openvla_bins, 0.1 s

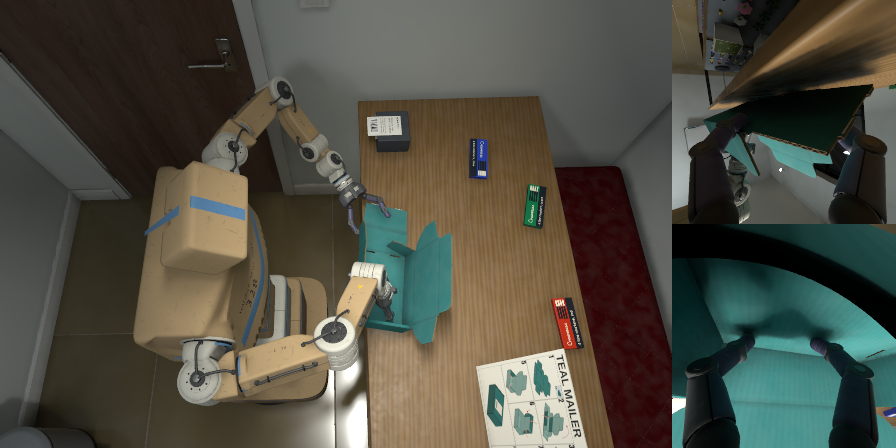R 161 228 1495, 28 32 91, -9 -93 36, 65, tips 0 -42 146, 0 39 146. L 120 -1 1580, 60 80 5, 79 -60 15, 88, tips 0 53 146, 0 -52 147. Base. Camera 1501, -3 -39 -92

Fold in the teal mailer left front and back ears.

128 128 128 128 128 128 147 128 128 128 128 130 128 128 128 128 128 128 128 192 128 128 128 128 126 128 128 128 128
